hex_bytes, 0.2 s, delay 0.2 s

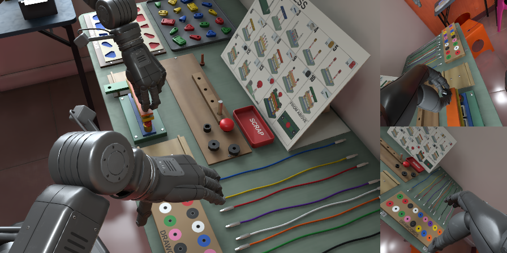R -29 538 323, 0 100 0, 86 0 51, 96, tips 15 -12 123, 21 106 124, 4 106 125, -13 107 122, -28 104 102. L -117 662 676, 0 100 0, -59 0 81, 12, tips 16 -33 124, 23 -60 125, 6 -61 125, -10 -43 56, -22 -42 51. Camera 784, -1 74 67, 100 1 0

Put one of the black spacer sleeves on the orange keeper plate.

800800800800800800000800800800800800800800800800800800800800800800800800800800800800FFF800800800800800800800800800800800800800800800
